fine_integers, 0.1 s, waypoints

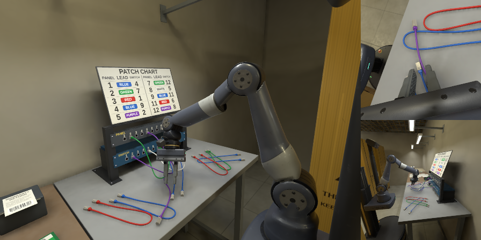R 438 157 915, -25 37 -89, 83 56 -1, 22. Base. Camera -25 585 1298, 66 -71 -22, -74 -68 -3
43821,15735,91503,-12797,-23929,-2929,2220,0,0,0

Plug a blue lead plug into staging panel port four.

43821,15654,90838,-12809,-23919,-2932,2220,-15,15,4
